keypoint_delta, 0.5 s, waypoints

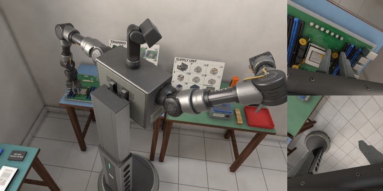R 577 808 724, 0 100 0, 74 0 -67, 110. L -494 1231 1182, 0 100 0, -100 0 -9, 21. Base. Camera 2129, 3 73 69, 100 -4 0

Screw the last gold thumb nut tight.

R500500500 L499500499514500495487500508 B500500500
